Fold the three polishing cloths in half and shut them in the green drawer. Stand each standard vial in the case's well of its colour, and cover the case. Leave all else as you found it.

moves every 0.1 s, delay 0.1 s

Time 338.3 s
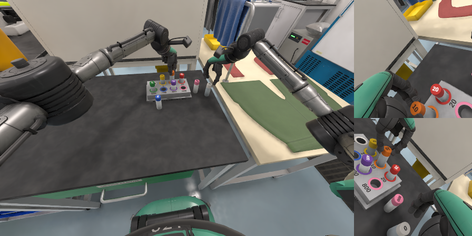C552 R541585375500600500453500588044t515518624i524576625m507576625r490540566l479539559e597561286 L493586388503600502476502403017t514471625i524440626m506439625r489457556l478458551e444540290 E492542

L500505500
L500505500
L501505500
L500505500
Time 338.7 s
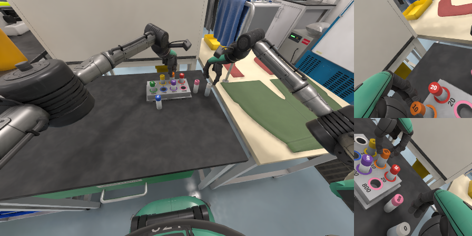C552 R541585375500600500453500588044t515518624i524576625m507576625r490540566l479539559e597561286 L493588388503600502476502403017t514471625i524440626m506439625r489457556l478458551e444541290 E492542

L500505499
L499505499
L500505500
L500505500
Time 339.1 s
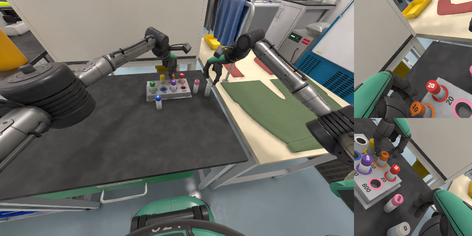C552 R541585375500600500453500588044t515518624i524576625m507576625r490540566l479539559e597561286 L493590388503600502476503403017t514471624i524440626m506439625r489457556l478458551e444542290 E492542

L500499499
hold
hold
L500500500t503483495i498512496
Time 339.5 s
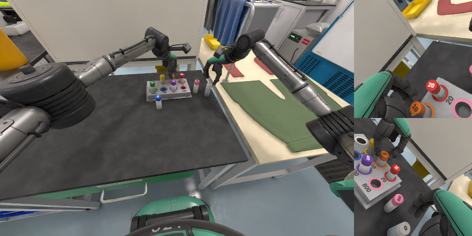C552 R541585375500600500453500588044t515518624i524576625m507576625r490540566l479539559e597561286 L493590388503600502476503403017t514471624i524440626m506439625r489457556l478458551e444542289 E492542

hold
hold
Lt502489497i499507497m500504498
Lt500497500i500502500m500501500
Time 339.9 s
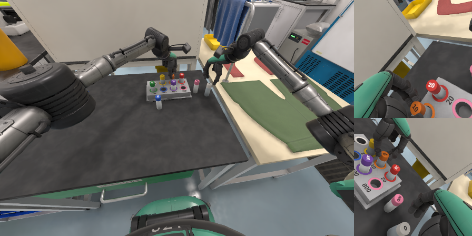C552 R541585375500600500453500588044t515518624i524576625m507576625r490540566l479539559e597561286 L493590388503600502476503403017t515471624i524440626m506439625r489457556l478458551e444542290 E492542

Lt500501500i500499500m500499500
Lt500501500i499498500m500498500
Lt500502500i499498500m500498500
Lt500502500i499497500m500497500
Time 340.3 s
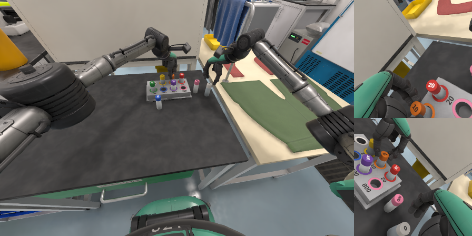C552 R541585375500600500453500588044t515518624i524576625m507576625r490540566l479539559e597561286 L493590388503600502476502403022t514474625i524437626m506437625r489457556l478458551e444542290 E492542

Lt500506500i500491500m500493500r500501502l500501501
Lt500506500i500490499m500491500r501503503l500500503
Lt501504500r500502506l500501504
Lt501501500r500501504l501503504
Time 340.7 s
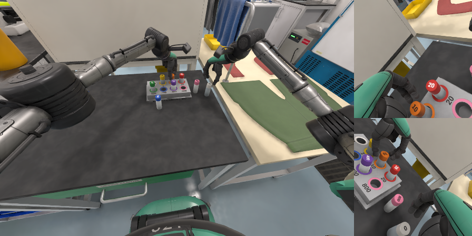C552 R541585375500600500453500588044t515518624i524576625m507576625r490540566l479539559e597561286 L493590388503600502476503403036t515479625i524427625m506428625r490460560l478459554e444542290 E492542

Li500499500r500500503l501502505
Li500501500r500500502
Li500501500r500500502
Lr500500502l500500502
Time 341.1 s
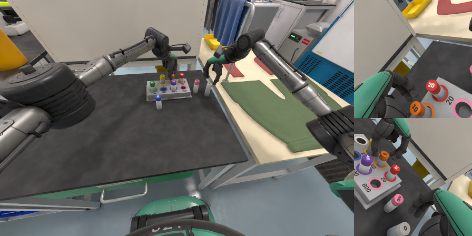C552 R541585375500600500453500588044t515518624i524576625m507576625r490540566l479539559e597561286 L493590388503600502476503403036t515479625i524428625m506428625r490460565l478461560e444542290 E492542

Lr500500502
Lr500500502
Lr500500502l501500500
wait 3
L500494500
L500488499
L499480497
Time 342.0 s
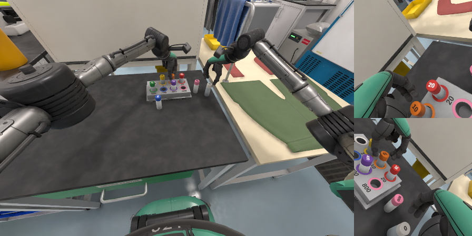C552 R541585375500600500453500588044t515518624i524576625m507576625r490540566l479539559e597561286 L493587388503600502476503403036t515479625i524428625m506428625r490460566l479461559e444541290 E492542

L497477493
L494480485499501500500
L491487475499502500500t500502500i500498500m500498500
L488493470t500504500i500496500m500496500
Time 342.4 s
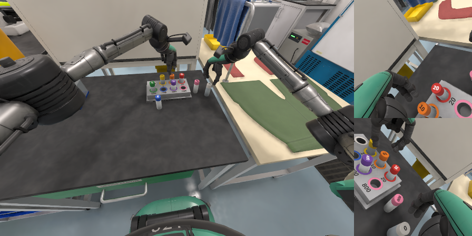C552 R541585375500600500453500588044t515518624i524576625m507576625r490540566l479539559e597561286 L491580382503600501475502403037t515479625i524427625m506427625r490460566l479461559e434539289 E492542

L487496468499501501500e460498491
L488498467499502501500
L489499467
L489501468
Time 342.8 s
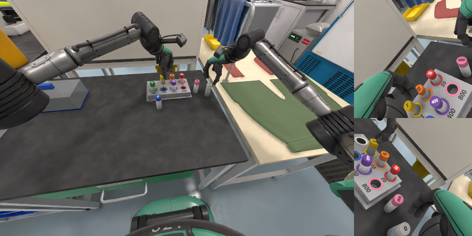C552 R541585375500600500453500588044t515518624i524576625m507576625r490540566l479539559e597561286 L486579369502600501473502404044t515483625i524424625m506424625r490460566l479461559e418539285 E492542

L488501468499501501500
L488502468
L488504468499501501500
L490508472e478501487
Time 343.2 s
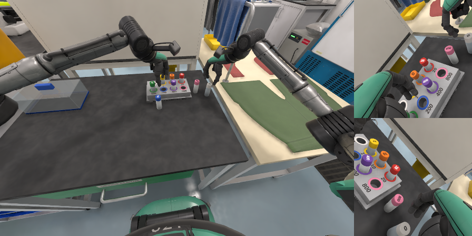C552 R541585375500600500453500588044t515518624i524576625m507576625r490540566l479539559e597561286 L482580357501600501472501404044t515483625i524424625m506424625r490460566l479461559e407540279 E492542

L492511477499501500500
L494512485499501500500
L497512491
L499507496
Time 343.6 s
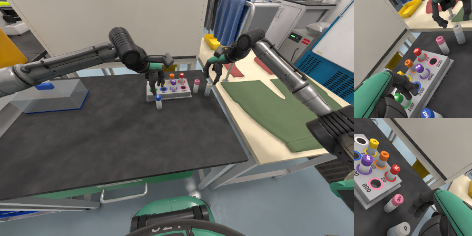C552 R541585375500600500453500588044t515518624i524576625m507576625r490540566l479539559e597561286 L479585348501600500471501404044t515483625i524424625m506424625r490460566l479461559e401541275 E492542

hold
L500500500
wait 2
L500502500t500497500i500503500m500503500
L500505500t500493499i500502500m500502499
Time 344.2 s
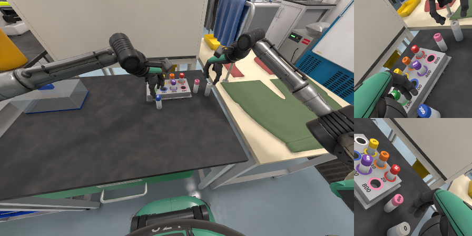C552 R541585375500600500453500588044t515518624i524576625m507576625r490540566l479539559e597561286 L479585348501600500471500404044t515483625i524424625m506424625r490460566l479461559e401541275 E492542

L500509500t500497500i500502500m500502500
L500511500i500501500m500501500
L499512500500500501500
L499511500
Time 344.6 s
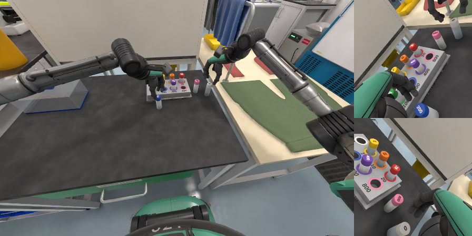C552 R541585375500600500453500588044t515518624i524576625m507576625r490540566l479539559e597561286 L479589348500600500471500404038t515479625i524426625m506426625r490460566l479461559e401543275 E492542

L500509500
L500507501
hold
L500501500
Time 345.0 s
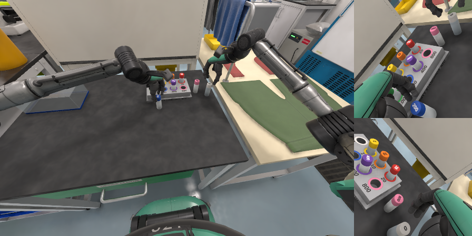C552 R541585375500600500453500588044t515518624i524576625m507576625r490540566l479539559e597561286 L479593348500600500471500404038t515480625i524427625m506426625r490460566l479461559e402545275 E492542

hold
Lt500494500i500505500m500505500
hold
Lt500494500i500505500m500505500
Lt500495500i500505500m500505500
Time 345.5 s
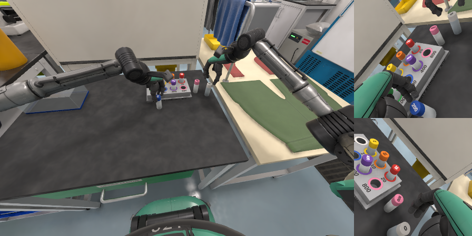C552 R541585375500600500453500588044t515518624i524576625m507576625r490540566l479539559e597561286 L479593348500600500471500404029t515475625i524431625m506431625r490460566l479461559e402545275 E492542

Lt500495500i500505500m500505500
Lt500495500i500505500m500505500
Lt500495500i500505500m500505500
Lt500498499i500501500m500501500
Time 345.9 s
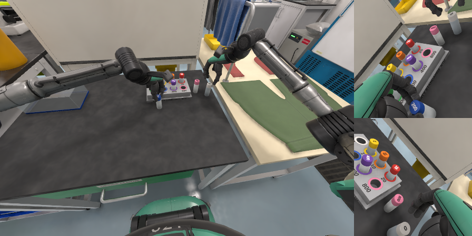C552 R541585375500600500453500588044t515518624i524576625m507576625r490540566l479539559e597561286 L479593348500600500471500404020t515471625i524436626m506436626r490460566l479461559e402545275 E492542

Lt500492498i499503499m500502499r500500499l500500499
Lt501486495i499505498m500505497r500500497l500500497
Lt502483494i499508497m500507496
Lt502484495r500500497
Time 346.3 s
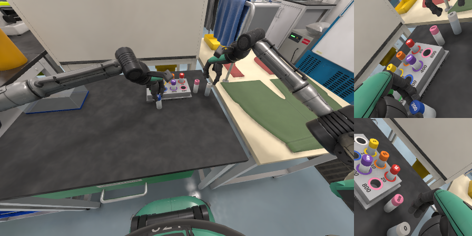C552 R541585375500600500453500588044t515518624i524576625m507576625r490540566l479539559e597561286 L479593348500600500471500404018t515469624i524436625m506436625r490460564l479461558e402545275 E492542

Li499509497m500508497r500500497l501499497
hold
Lr500500497
Li498508498r500499497l500500498
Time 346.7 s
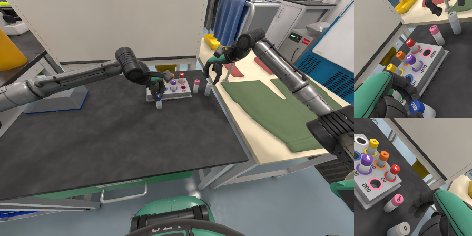C552 R541585375500600500453500588044t515518624i524576625m507576625r490540566l479539559e597561286 L479593348500600500471500404017t515469624i524437625m507436625r490460560l479460554e402545275 E492542

hold
Lr500499498l500500498
hold
Lr500499498l500499499
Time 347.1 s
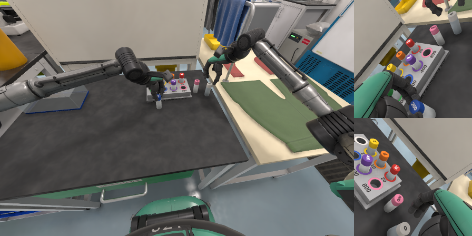C552 R541585375500600500453500588044t515518624i524576625m507576625r490540566l479539559e597561286 L479593348500600500471500404017t515469624i524437625m507436625r490458557l478459552e402545275 E492542

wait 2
L500498500r499499499l500499499
L500495500
L500492500
L500490499
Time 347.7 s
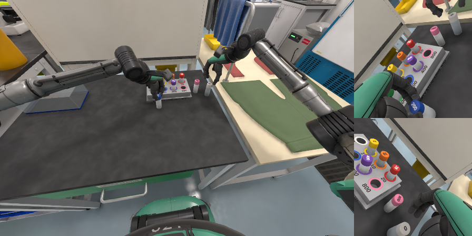C552 R541585375500600500453500588044t515518624i524576625m507576625r490540566l479539559e597561286 L479592348500600500471500404017t515469624i524437625m507436625r490458556l478458551e402544275 E492542

L500488499
L500486500
L500482501e500489501
L500478502
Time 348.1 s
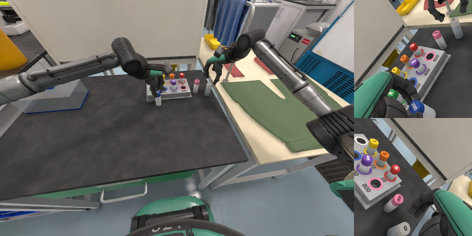C552 R541585375500600500453500588044t515518624i524576625m507576625r490540566l479539559e597561286 L479586349500600500471500404017t515469624i524437625m507436625r490458556l478458551e402542276 E492542

L501476507
L503476513
L504479519500499499500
L505483523501498499500
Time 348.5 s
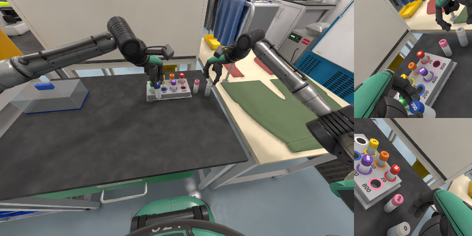C552 R541585375500600500453500588044t515518624i524576625m507576625r490540566l479539559e597561286 L480576355501600500472500404017t515469624i524437625m507436625r490458556l478458551e405538278 E492542

L505490526502498499500
L505497528502498499500
L505501529502498499500
L505504527502498499500
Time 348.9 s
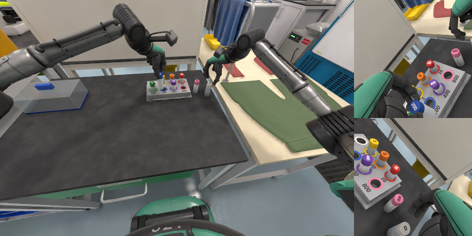C552 R541585375500600500453500588044t515518624i524576625m507576625r490540566l479539559e597561286 L481574365502600502474502403017t515469624i524437625m507436625r490458556l478458551e413537283 E492542

L504508521e514500506
L502511513
L500511506
L500511501
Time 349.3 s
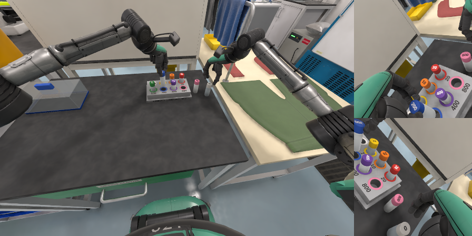C552 R541585375500600500453500588044t515518624i524576625m507576625r490540566l479539559e597561286 L483579372502600503475503403017t515469624i524437625m507436625r490458556l478458551e417538284 E492542

L500507500
hold
hold
hold
hold
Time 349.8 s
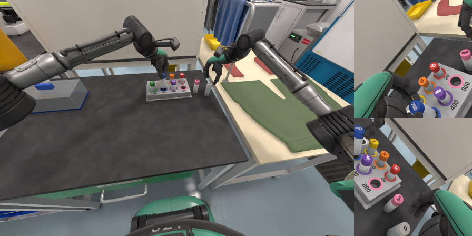C552 R541585375500600500453500588043t515518624i524576625m507576625r490540566l479539559e597561286 L483580372502600503475504403017t515469624i524437625m507436625r490458556l478458551e417539284 E492542

Rt500503500i500498500m500497500
R500501500t500504500i500499500m500499500 L499502499
R500503500t501508499i500497500m500497499r500500499l500501499 L499504498500499500500
R500505500t501500500i500501500m499500500r500500501l500500501 L499505498
R500505500t500503499i500498500m500497499r500500499l501500500 L500505499
R500505500t500498501i500499501m500499501r500500501l500500501 L500506500
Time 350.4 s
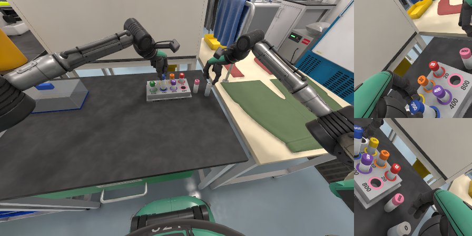C552 R541586375500600500453500588037t516522624i524575625m506574625r490540566l479539559e597561286 L482582371502600503476504403017t515469624i524437625m507436625r490458556l478458551e417540284 E492542

R500505500t500501500i500499500m500499500 L500506500
R500506500t500506500i500497500m500497500r500500498l500500499 L500505500
R500506500t500499500i500499500m499500500r500501500l501500500 L500504500
R500506499m500501500r500500501 L500505499
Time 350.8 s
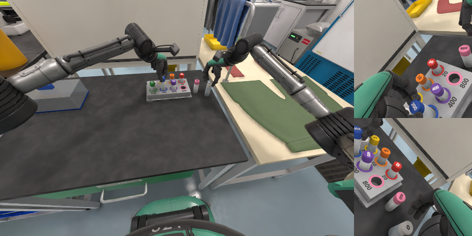C552 R541589375500600500453500588031t515525624i524572625m506571625r490540565l479539559e597562285 L482585372502600503476504403017t515469624i524437625m507436625r490458556l478458551e417541284 E492542

R500505499r500500501l500500501 L500505499
R500505500 L500505499
R500505500 L500505500
R500505500 L500506500
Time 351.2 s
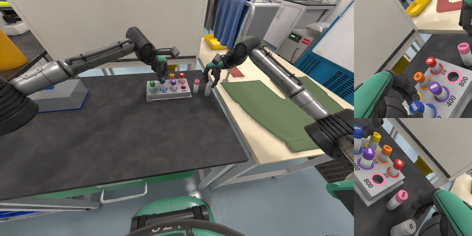C552 R541591375500600500453500588037t515521624i524572626m506573625r490540566l479539560e597563285 L482587371502600503476503403017t515469624i524437625m507436625r490458556l478458551e417542284 E492542

L500505500
L500505500
R500499499 L500505500
L500505500
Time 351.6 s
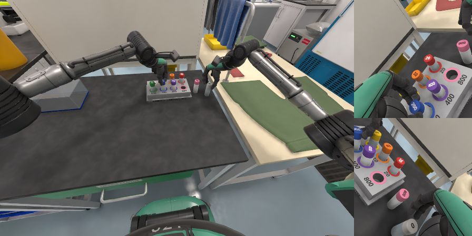C552 R541592375500600500453500588037t515521624i524572626m506573625r490540566l478539560e597563285 L482590371502600503476503403017t515469624i524437625m507436625r490458556l478458551e417544284 E492542

L500505499
L500504499
L500499500
hold
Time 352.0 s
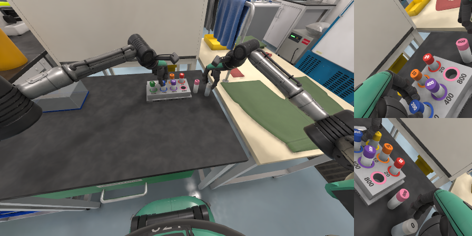C552 R541592375500600500453500588037t515521624i524572626m506573625r490540566l478539560e597563285 L482590372502600503476504403017t515469624i524437625m507436625r490458556l478458551e417544284 E492542

L500500500
hold
hold
hold
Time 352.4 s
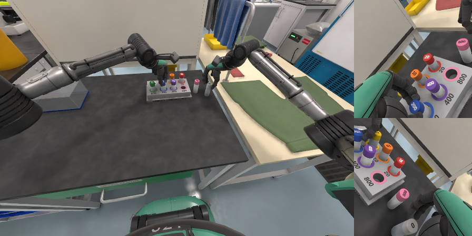C552 R541592375500600500453500588037t515521624i524572626m506573625r490540566l478539560e597563285 L482590372502600503476504403017t515469624i524437625m507436625r490458556l478458551e417544284 E492542

Rt500503500i500496500m500497500 Lt502489497i499506498m499506498
Rt500505500i500494500m500495500 Lt500497499i500502499m500502499
Lt500501500i500499500m500499500
Rt500504500i500494500m500495500 Lt500501500i500499500m501498500
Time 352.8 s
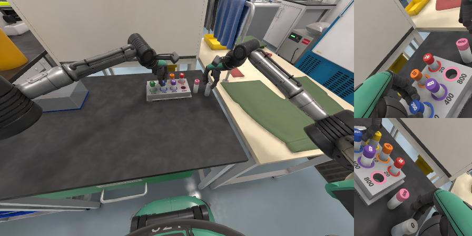C552 R541592375500600500453500588027t515526624i524567626m506569625r490540566l478539560e597563285 L482590372502600503476504403020t515470624i524436625m506435625r490458556l478458551e417544284 E492542

Rt500504500i500494500m500495500 Lt500502500i500498500m500498500
Ri500494500m500495500 Lt500502500i500497500m500497500
Rt500504500i500494500m500495500 Lt500506500i500494500m500495500r500501502l500501501
Rt500499500i500499500m500495500 Li500496500r500501504l500501504
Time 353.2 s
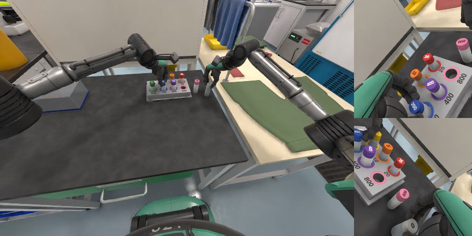C552 R541592375500600500453500588020t515528624i524562626m506564625r490540566l478539560e597563285 L482590372502600503476504403026t515473624i524432625m507432625r490458556l478458551e417544284 E492542

Rt500502499i500498499m500500499 Lm500498500l501503504
Rt500508498i499496499m500498499r500500499l500500499 Lr500501506l501501505
Rt501515496i499493498m500496498r500500497l501500497
Rt501512497i499494498 Lr500500504l500500503
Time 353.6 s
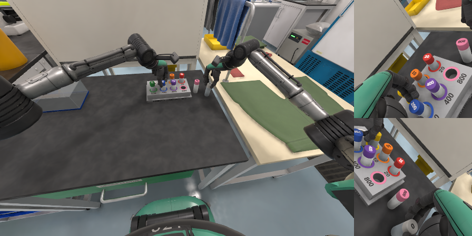C552 R541592375500600500453500588018t515529624i524560626m506563625r490540565l479539559e597563285 L482590372502600503476504403031t515477624i524430625m507430625r490459563l478460557e417544284 E492542

Ri499493498r500500497l501501497 Lr500500502
Rm500494498r500500497l501501497 Lr500500502l500500502
Rt502511497
Rt502512497r500500497l500500498 Lr500500502l501500501
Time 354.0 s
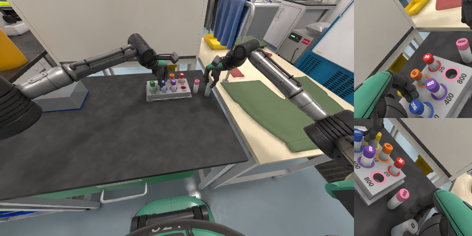C552 R541592375500600500453500588017t515529624i524560626m507563625r490540561l479540555e597563285 L482590372502600503476504403032t515477624i524430625m507430625r490459565l478461559e417544284 E492542

Rr500500497l500500498
Rt501513497l500500498
Ri498493498m499494498r500501497l500501498
hold
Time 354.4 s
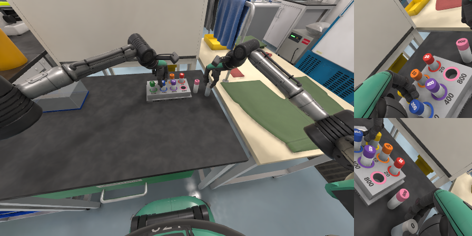C552 R541592375500600500453500588017t515529624i524560626m506563625r490541558l479540552e597563285 L482590372502600503476504403032t515477624i524430625m507430625r490459566l479461559e417544284 E492542

Rt502513496i498492497l500501499
Rt502514496r499501499l500501499
hold
Rm500494497r500501499
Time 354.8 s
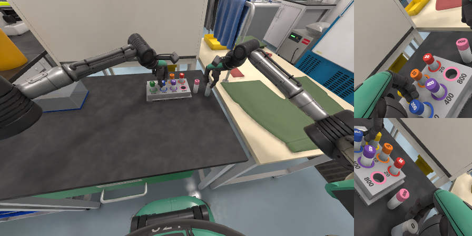C552 R541592375500600500453500588017t515529624i523560626m506563625r490541557l478542551e597563285 L482590372502600503476504403032t515477624i524430625m507430625r490459566l479461559e417544284 E492542

Rt502515496r500502499
Rm500493497
Ri499491497
L500498499
R500497500 L500492499
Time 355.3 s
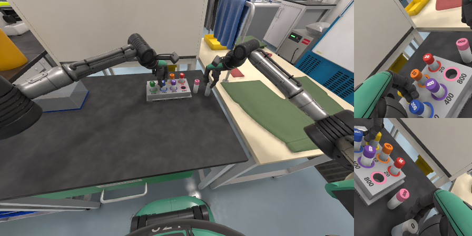C552 R541592375500600500453500588017t515529624i524560626m506562625r490543556l478542551e597563285 L482590372502600503476504403032t515477624i524430625m507430625r490459566l479461559e417544284 E492542

R500495500 L499484500
R500491500 L495476499499499500500
R500489499 L489472498499497501500
R499487499 L478472497498496501500
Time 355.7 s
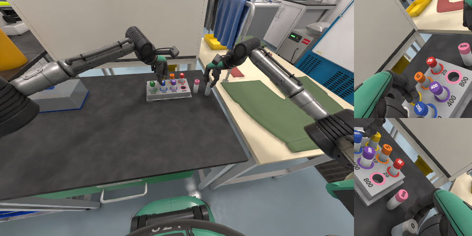C552 R541590375500600500453500588017t516529624i524560625m506562625r490543556l478542551e597562285 L481583371502600502477503403032t515477624i524430625m507430625r490459566l479461559e416540284 E492542

R499484500 L468476496498495501500
R499479500 L462482494498495501500e477490488
R497473501 L460486492499495501500t500504500i500496500m500496500e475491487
R494469501 L459487491500495500500
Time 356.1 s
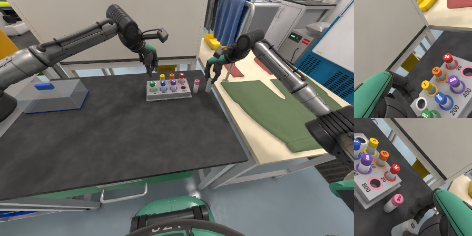C552 R541583375500600500453500589017t516529624i524560625m506562625r490543556l478542551e596560287 L468574369501600500484500401032t515477624i524430625m507430625r490459566l479461559e407536279 E492542

R489469501 L459490491500496500500
R483472502500499500500 L458490492500496500500
R476478503 L458493491499496500500
R470486503 L458494491499496500500
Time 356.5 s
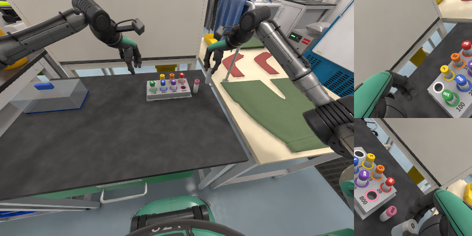C552 R534570376500600500453500588017t516529624i524560625m506562625r490543556l478542551e591556292 L448570365501600501491501400039t515480624i524426625m507426625r490459566l479461559e397536272 E492542

R467492504 L458495492500496500500e480497481
R466496504 L458497492500495500500e481497481
R465497504500499500500 L458498493500495501500e483498481
R465498504 L458500493499496501500
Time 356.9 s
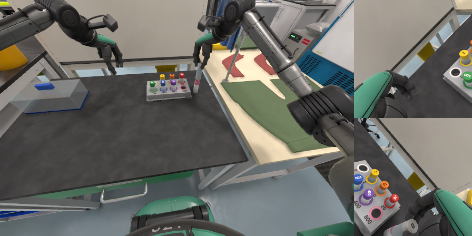C552 R519567377500600499452501588017t516529624i524560625m506562625r490543556l478542551e581554298 L431569362500600500498500400039t515480624i524426625m507426625r490459566l479461559e389535264 E492542

R465497505 L458498494500497500500
R466499504 L457500494500497500500
R465499504t501515495 L457500495500496500500
R465499504501499500500 L457500495500496500500
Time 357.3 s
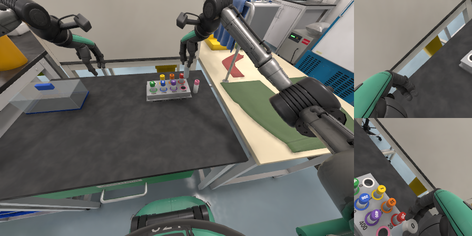C552 R507567379500600499452501588017t516529624i524560625m506562625r490543556l478542551e570552302 L415568359500600500502500400039t515480624i524426625m507426625r490459566l479461559e383536257 E492542

R465499504 L457500496500497500500
R466500504 L457500496500497500500e492497487
R466500504 L458500495500497500500
R466500504 L457499496500496500500
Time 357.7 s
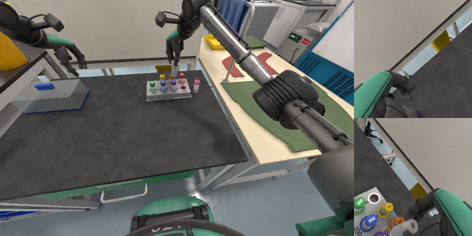C552 R492567381500600500451501587017t515530624i524560625m506562625r490543556l478542551e558550304 L398569358501600500507500400039t515480624i524426625m507426625r490459566l479461559e380536251 E492542

R465499504 L457499496500496500500
R465500504 L458500496500497501500
R466503504500499501500 L457500496500497501500
R468507503 L457501496500497500500
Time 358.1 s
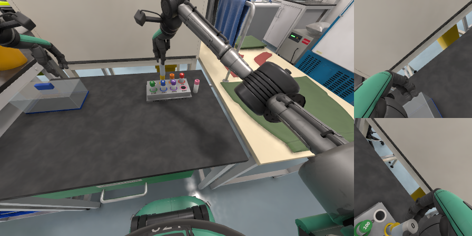C552 R478567383500600499451501587017t515530624i524560625m506562625r490543556l478542551e545545304 L380568356500600500511500401039t515480624i524426625m507426625r490459566l479461559e379536248 E492542

R473512503 L459503497500497500500
R482518502 L463506497
R491523501e496506498 L468508498
R498521500 L475507498
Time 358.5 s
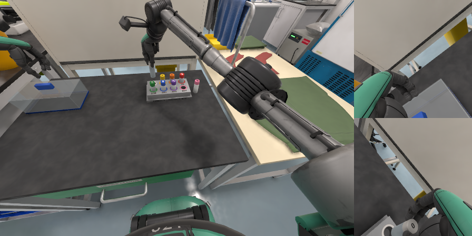C552 R468574384500600499450501587017t515530624i524560625m506562625r490543556l478542551e537545303 L363570354501600500514500401039t515480624i524426625m507426625r490459566l479461559e379537249 E492542

R500515500 L483505499500499500500
L491502499
R500502499
hold
